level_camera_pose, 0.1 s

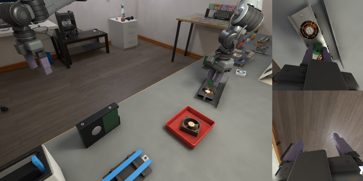R -416 294 543, 0 100 0, -88 0 48, 94. L 384 381 582, 0 100 0, 34 0 -94, 29. Base. Camera 439, 0 61 80, 100 -1 0
R396574386500600500412500548094 L596595395500600500534500406029 B500500500

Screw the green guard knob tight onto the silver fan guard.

L596595395500600500530500404043
